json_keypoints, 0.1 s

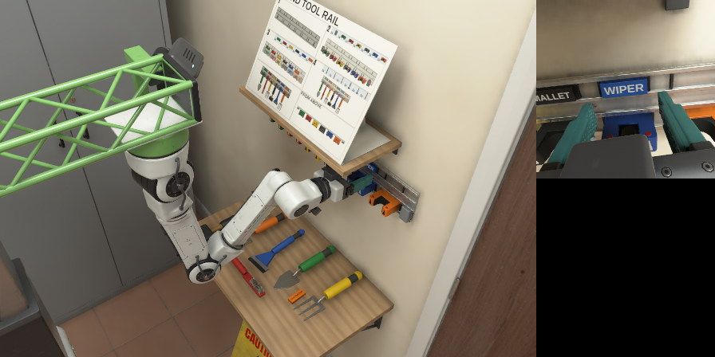R 837 -124 452, 100 2 -7, 2 -100 8, 74. Base. Camera 55 -841 1375, 41 61 -68, 83 -56 0
{"arm": {"points": [717.1, -125.8, 460.5, 835.8, -77.1, 448.3, 837.7, -170.7, 455.3]}, "base": [0.0, 0.0, 0.000]}

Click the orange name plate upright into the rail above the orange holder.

{"arm": {"points": [684.4, -127.3, 441.1, 797.1, -79.3, 401.1, 804.8, -169.9, 424.3]}, "base": [0.1, 0.0, 0.000]}
